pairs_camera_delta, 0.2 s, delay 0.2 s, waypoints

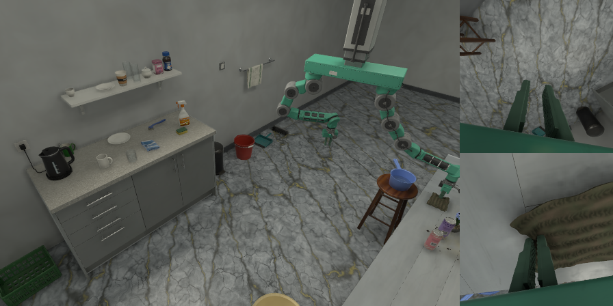R 1484 317 1979, 1 81 58, -67 44 -60, 6. L 784 -62 2263, 1 81 58, -99 -5 9, 22. Base. Camera 1411, -1 -81 -58

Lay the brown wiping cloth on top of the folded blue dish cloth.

R: position x=-4 y=-2 z=-1 rotation rx=-0.1 ry=-0.1 rz=-0.1 grip=-1 | L: position x=+0 y=+1 z=+0 rotation rx=+0.1 ry=-0.1 rz=-0.1 | base forward=+0 left=+0 turn_left=+0.0
